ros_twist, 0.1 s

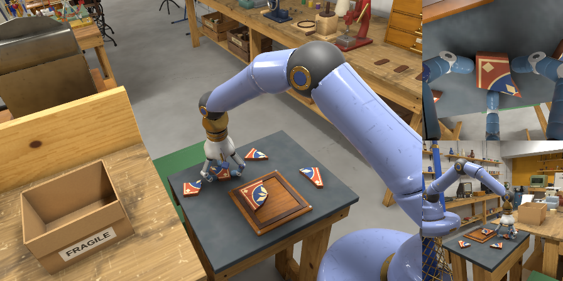R 593 164 8, 0 -1 -100, 70 71 -1, 52, tips 0 -34 134, 30 17 135, -29 17 135. Base. Camera -45 410 693, 74 -26 -63, -42 -90 -12

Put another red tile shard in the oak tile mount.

twist: {linear: {x: 0.000, y: 0.000, z: 0.000}, angular: {x: 0.00, y: 0.00, z: 0.00}}
gripper: {position: 0.051}
thumb: {thumb_x: 0.000, thumb_y: 0.021, thumb_z: -0.005}
index: {index_x: -0.012, index_y: -0.005, index_z: -0.016}
middle: {middle_x: 0.011, middle_y: -0.005, middle_z: -0.016}
cmd_vel: {linear: {x: 0.000, y: 0.000}, angular: {z: 0.00}}
